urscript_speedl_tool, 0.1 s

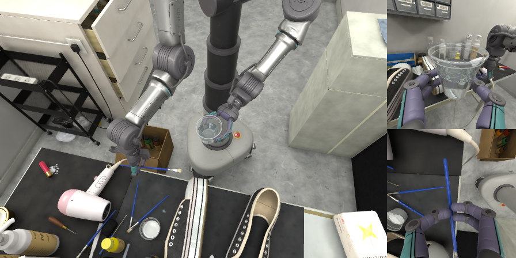R -192 629 243, -3 99 -11, 12 11 99, 0, tips 0 -6 84, 8 5 85, -8 6 84. L 18 505 281, -63 14 -77, -77 0 63, 39, tips 0 31 96, 8 -21 97, -8 -18 97. Camera 689, -5 86 51, 100 5 0

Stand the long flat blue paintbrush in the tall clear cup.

speedl(in_tool([0.003, -0.009, -0.105, 0.45, 0.05, -0.64]), a=5) # right
rq_move(253) # right
set_thumb([0.000, 0.000, 0.000]) # right
set_index([0.000, 0.000, 0.000]) # right
set_middle([0.000, 0.000, 0.000]) # right
speedl(in_tool([0.000, 0.000, 0.000, 0.00, 0.00, 0.00]), a=5) # left
rq_move(180) # left
set_thumb([0.000, 0.000, 0.000]) # left
set_index([0.000, 0.000, 0.000]) # left
set_middle([0.000, 0.000, 0.000]) # left
